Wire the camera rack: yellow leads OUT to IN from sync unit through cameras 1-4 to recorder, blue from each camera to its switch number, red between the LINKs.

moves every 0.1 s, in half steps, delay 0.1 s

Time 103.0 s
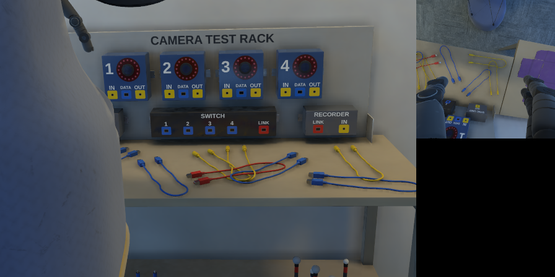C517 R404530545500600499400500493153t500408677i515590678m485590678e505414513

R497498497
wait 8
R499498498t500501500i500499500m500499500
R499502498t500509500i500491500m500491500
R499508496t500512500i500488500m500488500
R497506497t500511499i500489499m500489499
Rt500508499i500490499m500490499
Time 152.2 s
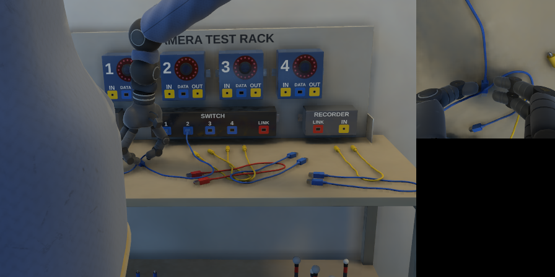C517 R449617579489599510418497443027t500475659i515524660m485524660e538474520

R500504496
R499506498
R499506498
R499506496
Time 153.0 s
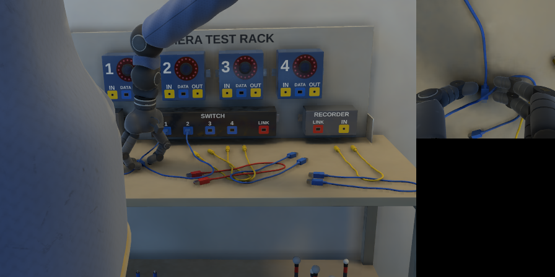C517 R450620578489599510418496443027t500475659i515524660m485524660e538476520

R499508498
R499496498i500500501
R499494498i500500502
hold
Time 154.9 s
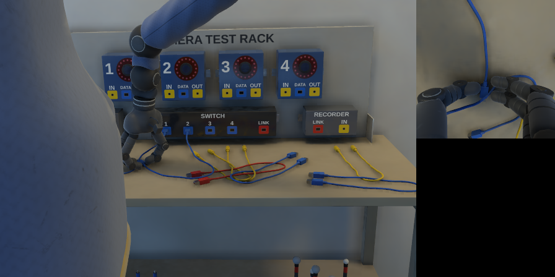C517 R449620579489599510418496443017t500479659i515518660m485520660e538477521

Ri500495500m500495500
Ri500495500m500495500
Ri500495500m500494500
Ri500495500m500494499
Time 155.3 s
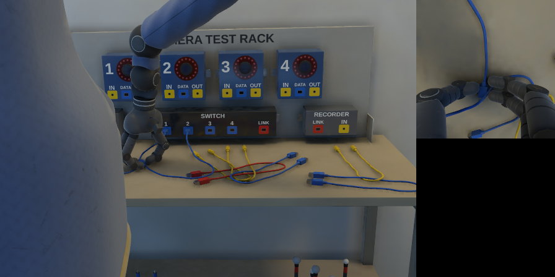C517 R449620579489599510418496443015t500477659i515513660m485515661e538477521

Ri500495500m500494499
Ri500495500m500494499
Ri500495500m500499499
R499500498t500505499i500498499m500497499
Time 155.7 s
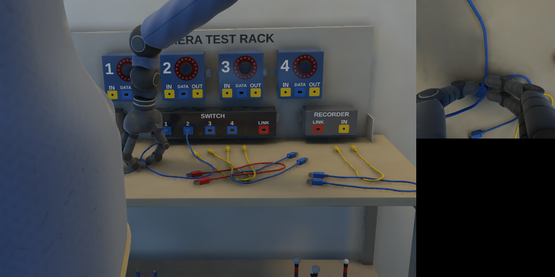C517 R449620579489599510418497443011t500476659i515508660m485511661e538477521

R499502498t500514494i500493495m500491495
Rt500520490i500488492m500485492
Rt500522488i500484490m500483490
Rm500483490
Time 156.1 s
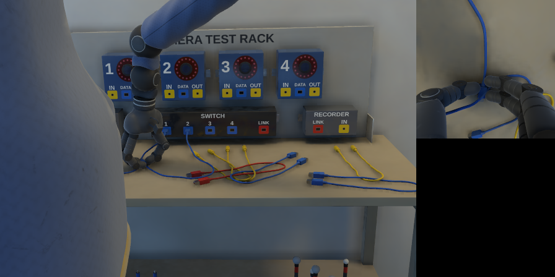C517 R449621579489599510418497443007t500479658i515507660m485510660e538477521

Rt500521488
hold
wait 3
Rt500518489i500488492m500486492
Rt500509495i500500497m500497496
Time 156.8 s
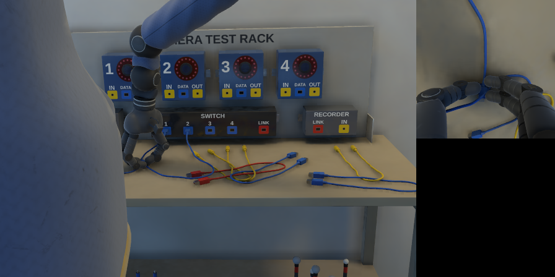C517 R449621579489599510418497443006t500480659i515506660m485510660e538477521

Rt500499500i500513500m500509500
Rt500495501i500516501m500512500
Rt500494501i500516501m500512500
Rt500494501i500511501m500509500
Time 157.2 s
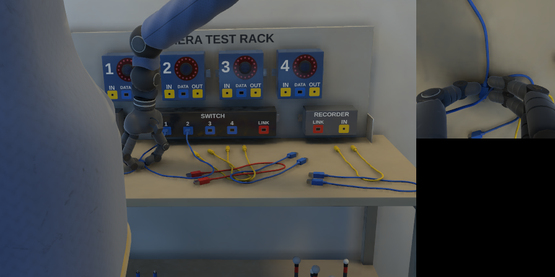C517 R449621579489599510418496443016t500479658i515516659m485518660e538477521

Ri500508501m500506500
Rt500498500m500501500
Rm500498500
Rm500497500
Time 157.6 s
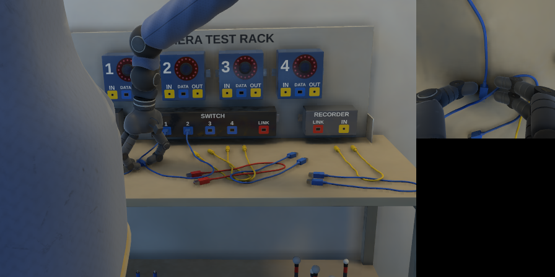C517 R449621579489599510418496443030t500474659i515525659m485526660e538477521

Rt500504499i500500501m500499499
Rt500508498i500497500m500498499
R499496498t500510496i500494498m500495497
R499488498t500508496i500494498m500495498
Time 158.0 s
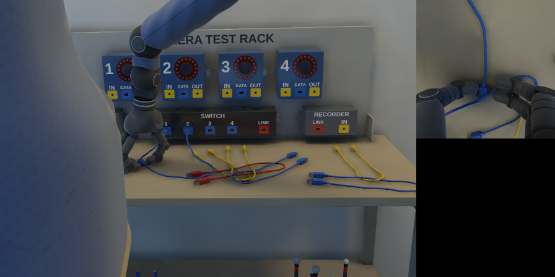C517 R449621579489599510418496443025t500477658i515525659m485524659e538477521

R497476499t500495502i500501501m500500501
R502464493i500503502
R509454486
R520460473i500501501
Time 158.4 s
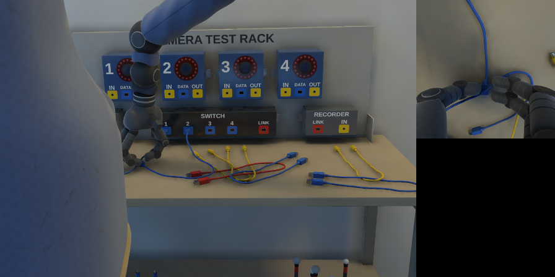C517 R450617579489599510418497443022t500478658i515522659m485522659e539475520

R532478462
R536500456e541496478
R530512462
R520516473
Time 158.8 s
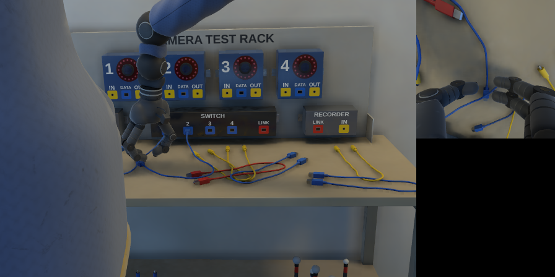C517 R456612572489599511418497443026t500475659i515523660m485523659e547472515

R512518482
R505512490
hold
hold
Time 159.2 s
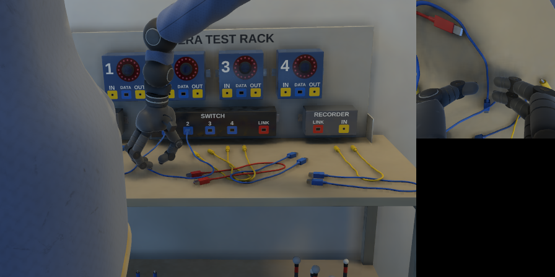C517 R459616568489599510418497443026t500475659i515523660m485523659e550473514

R499496498
hold
hold
R499496498
R501496497
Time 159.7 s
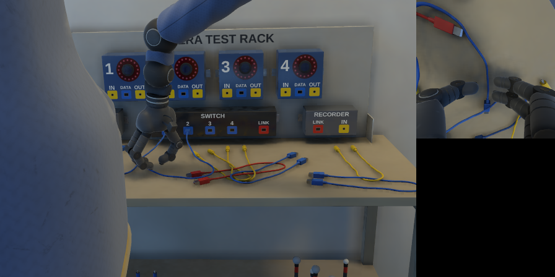C517 R460616568489599510418497443026t500475659i515523660m485523659e551473514

hold
hold
hold
R497500499
R496504500500502500500
